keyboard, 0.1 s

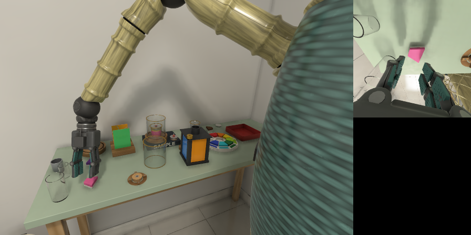R -319 402 506, 0 94 -34, 100 -1 -2, 46. Base. Camera 474, 1 35 94, 100 -2 0

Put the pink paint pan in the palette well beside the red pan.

> f6 w1
